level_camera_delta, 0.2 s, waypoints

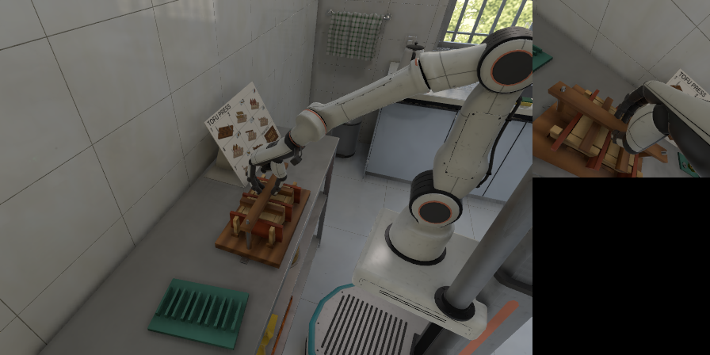R 2 656 758, 2 100 -1, -93 2 37, 26, tips 21 44 176, 33 91 177, 9 91 177, -14 60 79, -31 60 72. Base. Camera 799, 0 63 78, 100 0 0

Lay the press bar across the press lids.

R500503500501500499486t503530490i498484495m499486495r500500500l501499501 B500501500
